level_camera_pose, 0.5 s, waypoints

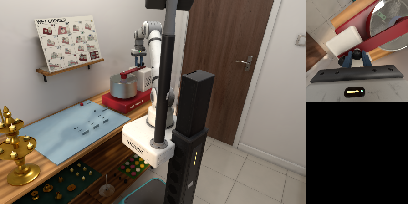R -81 541 1682, 0 100 0, -87 0 -50, 29. Base. Camera 1611, 3 46 89, 100 -6 0
R480635671500600500413500450029 B500500500

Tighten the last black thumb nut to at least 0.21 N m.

R480635671500600500412500452044
